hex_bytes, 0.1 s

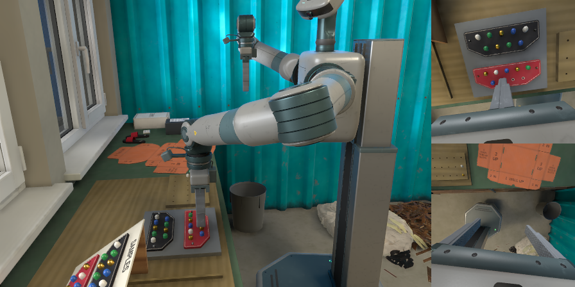R 128 202 1498, 0 100 0, 10 0 99, 128. L -53 485 840, -1 100 0, -7 0 100, 0. Base. Camera 537, -1 29 96, 100 3 0

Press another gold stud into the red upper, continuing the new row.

8057F57FF8008008000008118237A5800800800FFF800800800
